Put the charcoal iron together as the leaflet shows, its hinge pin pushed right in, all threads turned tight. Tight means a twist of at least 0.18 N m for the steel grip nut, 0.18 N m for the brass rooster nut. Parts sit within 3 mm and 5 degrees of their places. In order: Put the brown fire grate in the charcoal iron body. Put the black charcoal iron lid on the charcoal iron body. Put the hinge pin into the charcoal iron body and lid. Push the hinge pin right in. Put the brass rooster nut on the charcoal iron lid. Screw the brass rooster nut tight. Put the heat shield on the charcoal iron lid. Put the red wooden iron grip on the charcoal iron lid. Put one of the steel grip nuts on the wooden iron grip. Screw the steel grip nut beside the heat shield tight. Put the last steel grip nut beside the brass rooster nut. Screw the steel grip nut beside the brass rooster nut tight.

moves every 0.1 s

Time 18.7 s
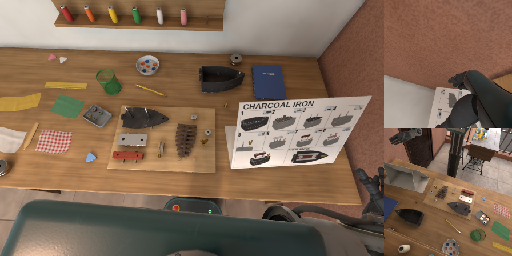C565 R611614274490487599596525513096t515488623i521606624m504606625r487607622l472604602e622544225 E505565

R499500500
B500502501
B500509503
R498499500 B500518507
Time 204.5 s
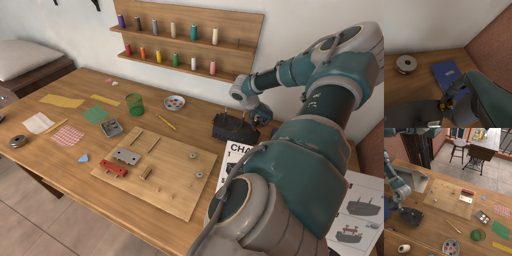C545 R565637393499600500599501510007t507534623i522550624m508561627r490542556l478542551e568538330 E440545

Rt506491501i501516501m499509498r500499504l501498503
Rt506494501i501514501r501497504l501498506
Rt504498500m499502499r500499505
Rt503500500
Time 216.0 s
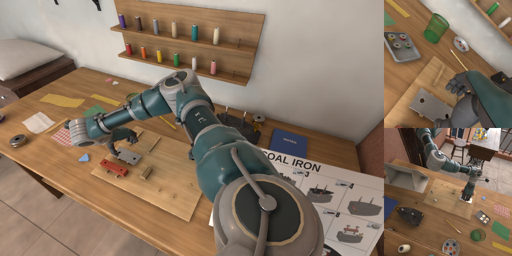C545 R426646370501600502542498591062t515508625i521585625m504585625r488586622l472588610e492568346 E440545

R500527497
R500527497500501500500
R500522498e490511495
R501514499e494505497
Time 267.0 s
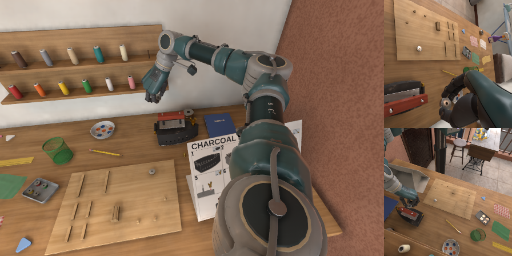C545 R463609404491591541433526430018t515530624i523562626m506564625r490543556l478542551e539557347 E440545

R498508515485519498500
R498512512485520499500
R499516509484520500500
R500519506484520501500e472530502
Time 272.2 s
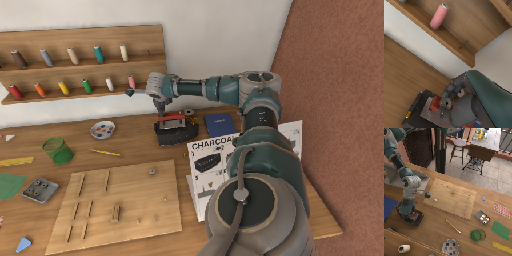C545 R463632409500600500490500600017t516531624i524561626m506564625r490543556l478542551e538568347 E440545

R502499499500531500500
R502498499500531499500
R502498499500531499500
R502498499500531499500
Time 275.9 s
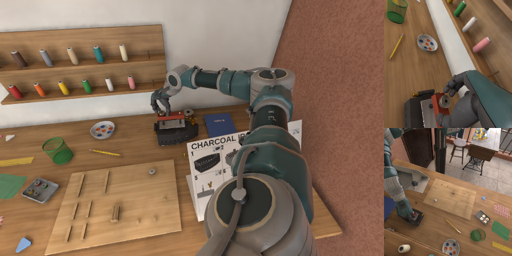C545 R463632409501600499415501553042t515518624i524575626m506575625r490540566l479539559e544565345 E440545

R500498499500461501500
R499498498500459501500e471514507
R499498499499457501500
R500498499500455501500
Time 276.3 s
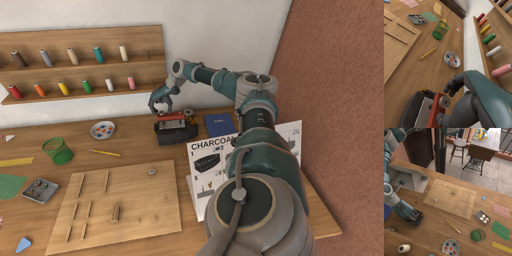C545 R463632410501600500400501500042t515518624i524575626m506575625r490540566l479539559e535570347 E440545

R500498497500464501500
R500498496500480500500
hold
hold
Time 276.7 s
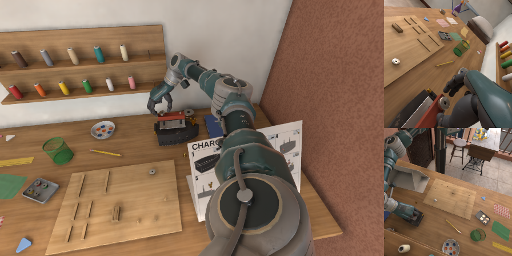C545 R463632409500600500405500467042t515518624i524575626m506575625r490540566l479539559e523573348 E440545

hold
hold
hold
hold
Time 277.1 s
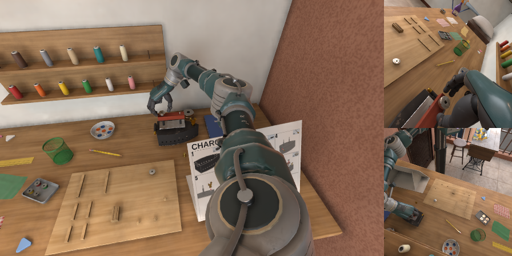C545 R463632409500600500405500468042t515518624i524575626m506575625r490540566l479539559e522573348 E440545

R500499497
hold
R501499497
R501499497
hold
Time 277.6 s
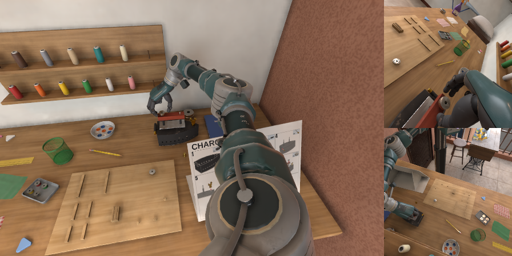C545 R463632409500600500405500468042t515518624i524575626m506575625r490540566l479539559e523573348 E440545

Rt500503500i500496500m500498500
R501499498t500509500i500491500m500492500
R502500497t500512500i500487500m500488500
Rt500511500i500494500m500489500
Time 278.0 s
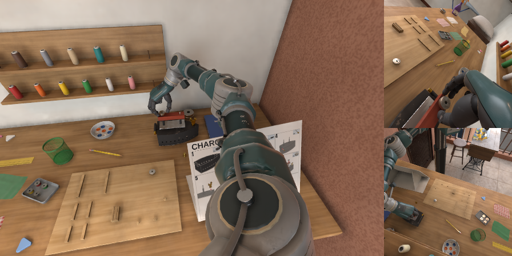C545 R463632409500600500405500468027t515526625i524567626m506568625r490540566l479539559e523573348 E440545

Rt500504500i500494500m500495500
Rt500500499i500498499m500499499
Rt500505498i499495498m500497498r500500499l500501499
Rt501512497i499493498m500494498r500500497l500500498
Rt501513496i499493498m500493497l501500497
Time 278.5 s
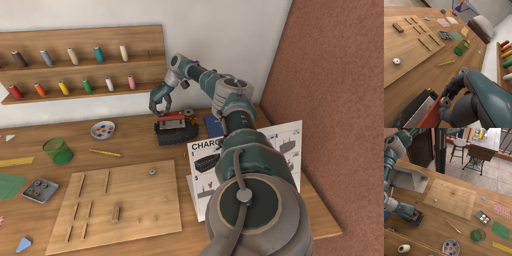C545 R464632409500600500405500468019t515530624i524563625m506565625r490540565l479539558e523573348 E440545

Rt501510497i499494498m500494498r500500497l501500497
Ri499495499r500500497
Rt500509498r500500497l500500498
R501498498500502500500r500500497l500500498
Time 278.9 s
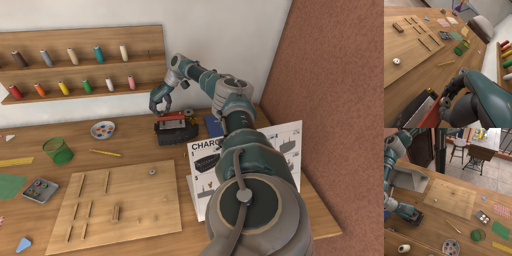C545 R464632409500600500405500468019t516530624i524563625m506565625r490540562l479539556e523573348 E440545

R501499498500512500500
R501499498500523500500r500501497l500501498
R502499498501529500500t500511497i499494498l500501498e536490495
R502499498501531500500t501512496i499493497m500493497r500501498
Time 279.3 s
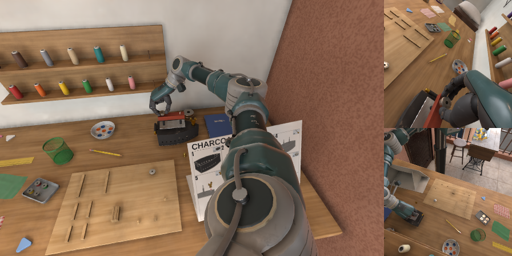C545 R463632409500600500400500493019t515530624i524563626m506565625r490541558l479540553e533571347 E440545

R501499498501531500500t502513496i498492498m499491497r500501498l500501499
R501500498501531500500l500501499
R501499498501531500500i498492498r500501499
R502499498501531500500r499501499l500501499
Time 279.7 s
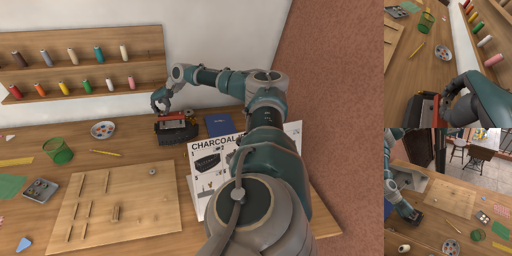C545 R463632409500600500406500535018t516531624i524563626m506565625r490542556l478541551e543566345 E440545

R502500499501531500500
R502500499501531499500
R503499499500531499500
R503499499501531499500
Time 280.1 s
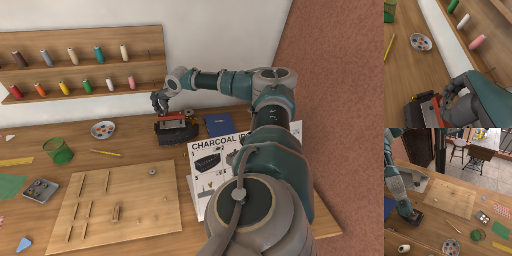C545 R463632409500600500428500570018t516531624i524563626m506565625r489542556l478542551e547564344 E440545

R503499499501531499500
R503499498501531499500t499512496r500501500
R503499499501532500500
R503499499501532499500
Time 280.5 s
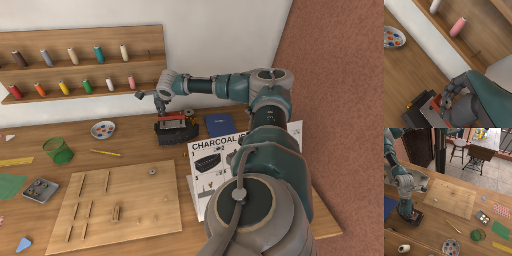C545 R463632408499600500463500593018t517531624i524563626m506565625r490543556l478542551e545565345 E440545

R503499499501531499500e481505506
R503498498500531499500
R503498498501531499500
R503498498500532499500t498512497
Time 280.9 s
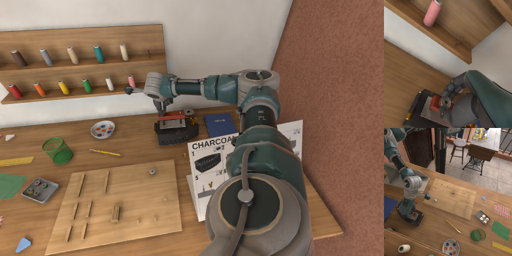C545 R463631408499600500499500600018t517531624i524563626m506565625r490543556l478542551e537567347 E440545

R503498498500532499500
R503498498500531499500
R503498498501531498500
R503498497501531498500
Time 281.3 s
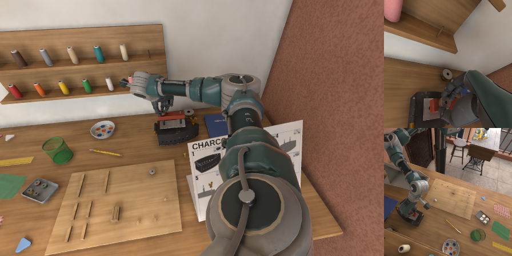C545 R463632408499600500546500589018t516530624i524563626m506564625r490543556l478542551e527571348 E440545

R502498497500531499500
R502498497500529499500
R502498497500520499500
Rt497513496
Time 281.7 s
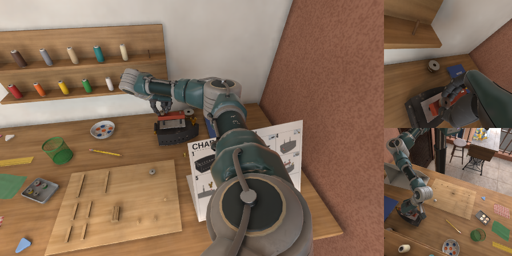C545 R463632408500600500575500567018t516530624i524563626m506564625r490543556l478542551e517574348 E440545

hold
hold
Rt499507498i499496498m500496498
Rt501500500i500499500m500499500
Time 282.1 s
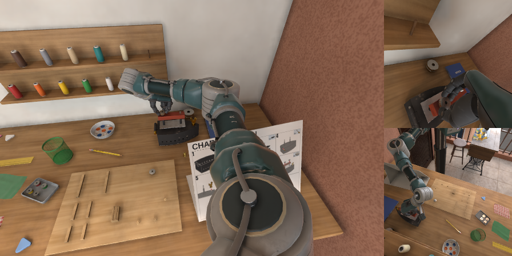C545 R463632408500600500576500565019t516529624i524563625m506564625r490543556l478542551e516574348 E440545

Rt500499500i500501500m500501500
Rt500499500i500502500m500502500
Rt499499500i500502500m500503500
R500499498t500498500i500502500m500504500
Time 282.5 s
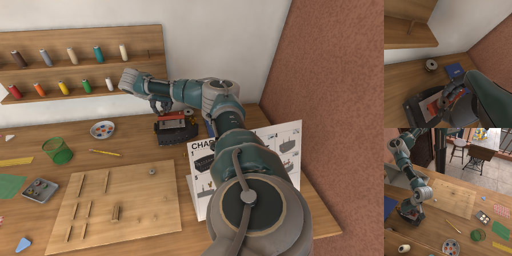C545 R463631408500600500576500565024t516527625i524566626m506566625r490543556l478542551e515574349 E440545

Rt499494500i499507500m500506500r500498503l500499503
Ri499506500r501497504
Rt499497500r500500505l501498506
Ri500500499m501501500r500499503l501499504
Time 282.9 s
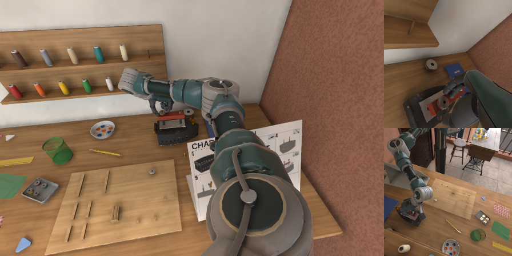C545 R463631408501600500576500565035t515522625i523572626m506572625r490541561l478540555e515574349 E440545

R501499499500490500500l500500503
R501499499500471500500r500500502l500500502
R502499499500457500500r500500502
R503499498499451501500r500500502
